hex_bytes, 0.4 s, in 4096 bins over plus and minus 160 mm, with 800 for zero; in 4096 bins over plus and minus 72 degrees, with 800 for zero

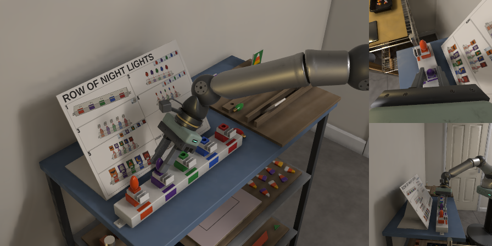R -66 740 800, -53 77 -36, -56 0 83, 31. Base. Camera 1703, 0 61 80, 100 0 0

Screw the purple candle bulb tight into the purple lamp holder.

7F98057F49507FC668D73800800800
